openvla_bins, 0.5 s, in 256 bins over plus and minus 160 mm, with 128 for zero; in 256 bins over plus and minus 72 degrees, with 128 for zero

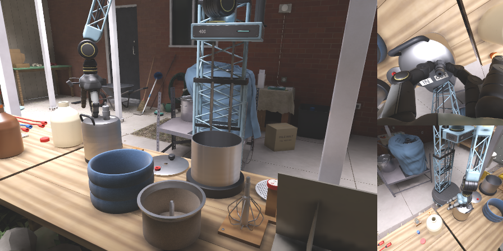R -438 -63 1169, -1 96 29, -49 -26 83, 24, tips 0 -26 175, 30 120 161, 0 21 177, -30 120 161. Camera 507, 1 -96 -29

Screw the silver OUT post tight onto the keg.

129 128 128 127 221 157 14 128 129 128 128 118 134 128 127 128 128 118 134
